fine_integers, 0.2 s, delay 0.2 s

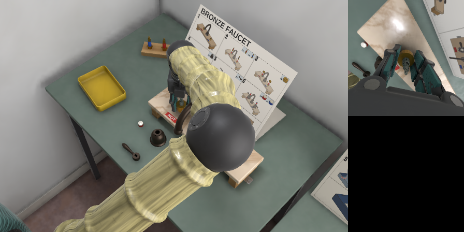R 707 -355 111, 0 0 -100, 14 -99 0, 33. Camera -13 -563 1129, 54 18 -82, 29 -96 -1
70706,-35499,11120,31310,2276,-5,3327

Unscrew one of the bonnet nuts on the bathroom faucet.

70702,-35465,11175,31318,2272,-4,4545
